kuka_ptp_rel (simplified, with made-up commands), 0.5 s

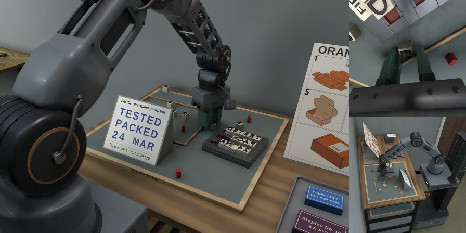R joints 4 46 88 0 47 -67, 576 -38 39, -1 0 -100, -89 45 1, 29. Torso joints 513. Base. Camera -141 -353 469, 75 45 -47, 52 -86 0

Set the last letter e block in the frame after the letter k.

PTP_REL {A1 0.02, A2 0.45, A3 -0.19, A4 0.00, A5 -0.23, A6 -0.02}
GRIP(13.8)
